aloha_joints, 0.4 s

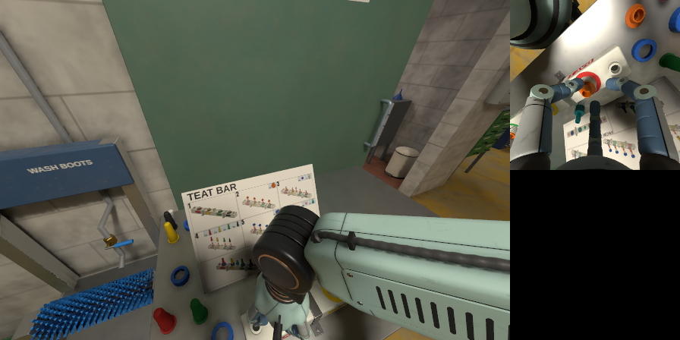R joints -32 -31 140 -8 61 10, 168 91 129, 1 -1 -100, 91 42 0, 39, tips 0 -28 147, 24 14 146, -24 14 147. Torso joints 127. Base. Camera 70 178 575, 77 -29 -56, -36 -93 0
[-0.558, -0.545, 2.442, -0.139, 1.071, 0.178, 0.28, 0.000, -0.028, 0.147, 0.024, 0.014, 0.146, -0.024, 0.014, 0.147, 0.127, 0.000, 0.000, 0.000]

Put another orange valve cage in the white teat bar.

[-0.934, -0.377, 2.445, -0.210, 0.961, 0.607, 0.28, 0.000, -0.028, 0.147, 0.024, 0.014, 0.146, -0.024, 0.014, 0.147, 0.127, 0.000, 0.000, 0.000]
